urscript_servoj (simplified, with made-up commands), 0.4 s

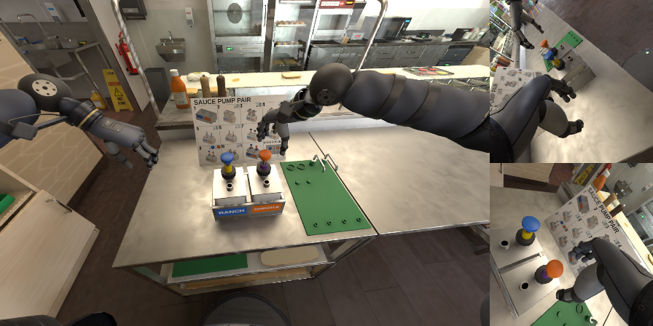R joints 105 39 -91 107 87 -61 29, 527 -55 254, 0 0 -100, 73 68 0, 75, tips 16 4 125, 21 93 126, 4 95 125, -12 94 122, -28 77 109. L joints 98 76 -85 102 126 -82 -57, 441 322 232, -1 0 -100, -10 100 0, 44, tips 15 -17 124, 23 -76 126, 6 -77 125, -10 -40 66, -21 -39 59. Torso joints 648. Base. Camera 131 5 562, 71 4 -71, 6 -100 0
right: servoj([1.8395, 0.6828, -1.5919, 1.8671, 1.5193, -1.0726, 0.5106])
right: rq_move(56)
right: set_thumb([0.016, 0.004, 0.125])
right: set_index([0.021, 0.093, 0.126])
right: set_middle([0.004, 0.095, 0.125])
right: set_ring([-0.012, 0.094, 0.122])
right: set_little([-0.028, 0.077, 0.109])
left: servoj([1.7071, 1.3342, -1.4880, 1.7761, 2.1943, -1.4329, -1.0011])
left: rq_move(138)
left: set_thumb([0.015, -0.017, 0.124])
left: set_index([0.023, -0.076, 0.126])
left: set_middle([0.006, -0.077, 0.125])
left: set_ring([-0.010, -0.040, 0.066])
left: set_little([-0.021, -0.039, 0.059])
set_torso([0.648])
set_base([0.000, 0.000, 0.0000])

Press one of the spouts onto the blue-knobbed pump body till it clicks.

right: servoj([1.8070, 0.7640, -1.6861, 1.8528, 1.2626, -1.1320, 0.8973])
right: rq_move(140)
right: set_thumb([0.015, 0.020, 0.124])
right: set_index([0.021, 0.075, 0.125])
right: set_middle([0.004, 0.076, 0.125])
right: set_ring([-0.012, 0.076, 0.122])
right: set_little([-0.028, 0.075, 0.109])
left: servoj([1.7061, 1.3343, -1.4885, 1.7757, 2.1940, -1.4323, -1.0022])
left: set_ring([-0.010, -0.040, 0.065])
set_base([0.000, 0.000, -0.0001])
